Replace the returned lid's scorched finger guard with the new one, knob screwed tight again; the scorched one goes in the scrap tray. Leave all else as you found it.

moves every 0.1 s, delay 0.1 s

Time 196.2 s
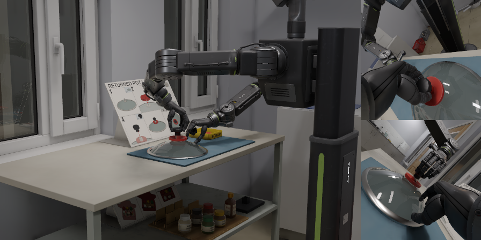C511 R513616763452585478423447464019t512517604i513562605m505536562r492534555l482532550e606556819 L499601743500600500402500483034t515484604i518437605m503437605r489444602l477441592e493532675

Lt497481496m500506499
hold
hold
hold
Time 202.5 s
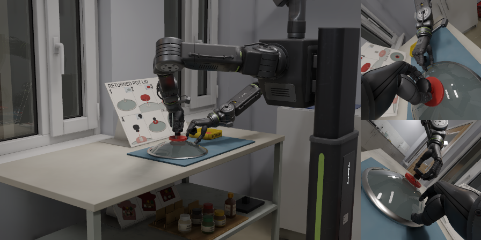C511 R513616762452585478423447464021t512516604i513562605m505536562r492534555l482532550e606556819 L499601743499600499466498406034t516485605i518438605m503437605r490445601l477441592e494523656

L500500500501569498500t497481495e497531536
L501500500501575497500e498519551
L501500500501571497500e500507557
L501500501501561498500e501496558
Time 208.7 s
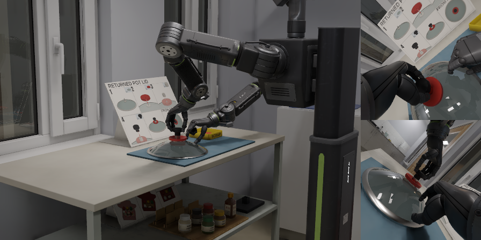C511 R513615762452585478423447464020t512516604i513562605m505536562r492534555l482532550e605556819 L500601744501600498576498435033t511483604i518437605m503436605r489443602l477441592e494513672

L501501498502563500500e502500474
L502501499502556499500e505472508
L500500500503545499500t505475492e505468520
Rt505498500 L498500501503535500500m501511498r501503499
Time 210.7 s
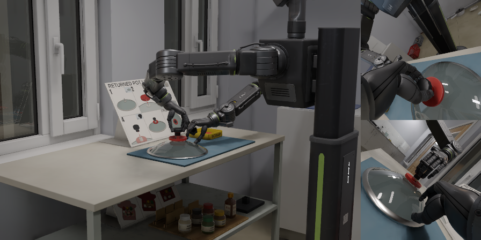C511 R513616762452585478423447464019t512517605i513562605m505536562r492534555l482532550e605556819 L499601743500600500400500491031t521482604i517438605m503438605r490445601l477441592e493533677

Rt507494500i500504500 Lt492482495i500509498m501505498
Rt507487500i500509500 Lt496495500i500503500m500502500r500501500
Rt507479500i500514500 Lt500501500i500499500m500499500r500499500l500499500
Rt507471498i500517500 Lt499502500i500499500r500497500l500498500
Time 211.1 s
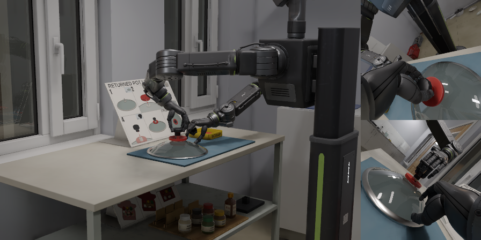C511 R513616762452585478423447464023t513516604i513565605m505536562r492534555l482532550e605556819 L499601743500600500400500492032t522483604i517438605m503438605r490446601l477441592e493533677

Rt506470497i500513500 Lt498502500i500498500m500498500r500496500l500497500
Rt504474495 Lt498502500i500498500m500497500r500496500l500497500
Rt500488497 Lt496506500i500494500m500494500r500491500l500492500
Rt498491497 Lt493512500i500489500m500489500r500487501l501488500
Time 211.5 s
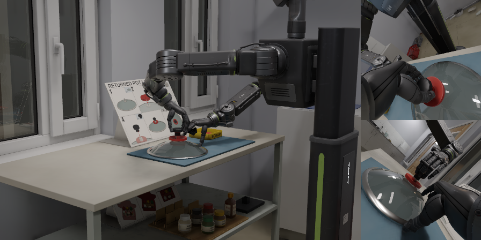C511 R513615762452585478423447464054t518493604i513583605m505536562r492534555l482532550e605555819 L499601743500600500400500492037t522486604i517436605m503436605r490442601l477438592e493533677

Rt498493497 Lt493516500i501484500m500485500r500485501l500485498
Rt496493498 Lt494514500m501486500r500485500l500487496
Li501492500r500487500l500491496
Rt496494498 Lr500491500
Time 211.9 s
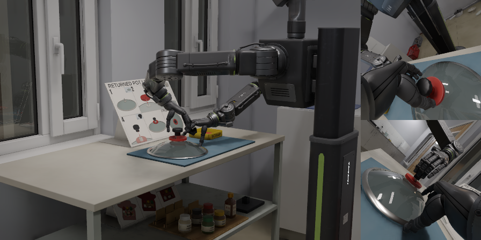C511 R513616762452585478423448464054t517493604i513583605m505536562r492534555l482532550e605555819 L499601743500600500400500493067t515501604i518420605m503421606r490426602l477423591e493533677

Rt495494498 Lt499501500
Rt494495498 Lm500499500
Rt493495498
Rt493496498
Rt492496499
Rt492497499
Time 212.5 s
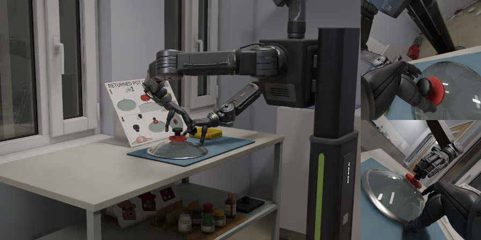C511 R513616762453585478422448465054t516493604i513583605m505536562r492534555l482532550e605555819 L499601743500600500400500493075t513505604i518417605m504417605r490417602l477420590e493533677

R500501500t491497499 L501498500e500495503
R500495500t491498498 L501493500e500488503
R501487501t490498498e502501500 L501485500e500482502
R507474503500500501500e504477509 L501475499500499500500e500480497
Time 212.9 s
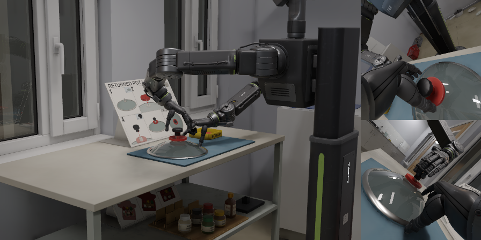C511 R513615762453585478422448465055t510492604i513583605m505536562r492534555l482532550e605555819 L499600743500600500400500493075t513505604i518417605m504417605r490417602l477420590e493532678

R516461506501500499500t502502501e506459515 L502468496501496500500e499480490
R529452512502501497500t505503502e514443519 L503467491503490500500
R539449517502502495500t506504502e525435520 L505470485505483500500
R544450519502502495500 L507474479508475499500
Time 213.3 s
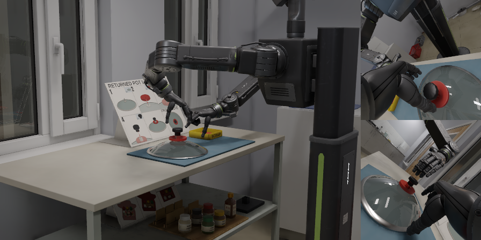C511 R518604764453586479422449464054t510494604i513583605m505536562r492534555l482532550e607545823 L499591742500600502401500487075t513505604i518417605m504417605r490417602l477420590e493525675

R542455519502502495500 L509476474510468499500
R534464514 L510476469512462499500
R524475510501501496500 L511476466513458499500
R514485506 L512476464514456499500
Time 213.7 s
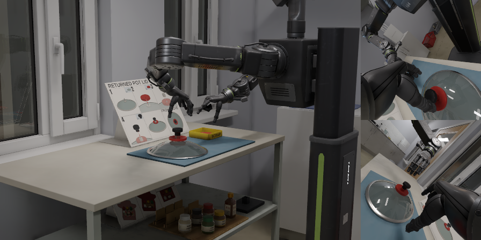C511 R530591770456588482419453465051t513496605i513583605m505536562r492534555l482532550e617528828 L502584734497599512411503455075t513505604i518417605m504417605r490417602l477420590e494522655

L513476464514456499500
L514475465515456499500
R502499500 L514476467514458499500
L513479473513464499500
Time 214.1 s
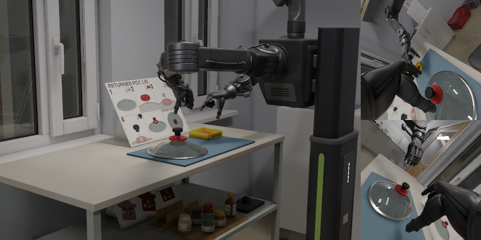C511 R532588771458589482418455465051t513496605i513583605m505536562r492534555l482532550e620523828 L505577724488597523442512420075t513505604i518417605m504417605r490417602l477420590e505524627

L511483480510473499500
L507490488506483499500
hold
L502498498
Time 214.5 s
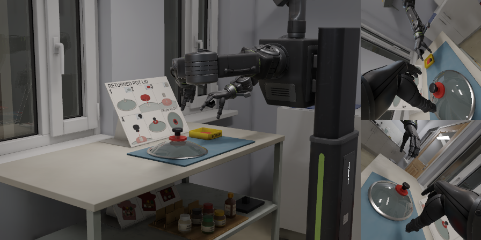C511 R533588771458589482418455465051t513496605i513583605m505536562r492534555l482532550e620523828 L507572717482594528467521408075t513505604i518417605m504417605r490417602l477420590e517530612

hold
hold
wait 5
R502500501 L501500500
hold
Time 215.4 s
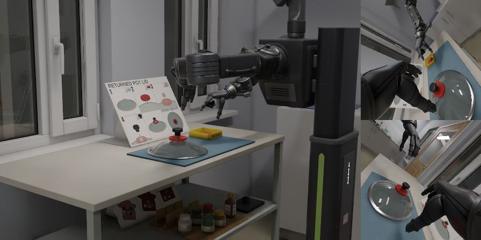C511 R533588771458589482418455465051t513496605i513583605m505536562r492534555l482532550e620523828 L508571717481594528469522408075t513505604i518417605m504417605r490417602l477420590e518530611

hold
hold
hold
hold
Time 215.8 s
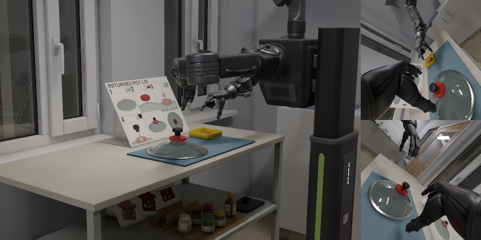C511 R533589771458589482418455465051t513496605i513583605m505536562r492534555l482532550e620523828 L508572717481594528469522408075t513505604i518417605m504417605r490417602l477420590e518530611

hold
hold
hold
hold
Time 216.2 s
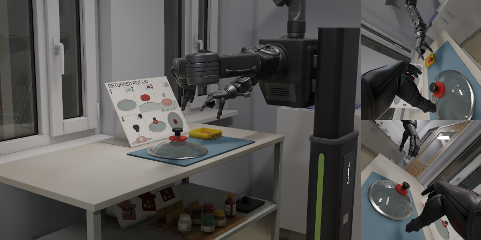C511 R533589771458589482418455465051t513496605i513583605m505536562r492534555l482532550e621523828 L508572717481594528469522408075t513505604i518417605m504417605r490417602l477420590e518530611

done
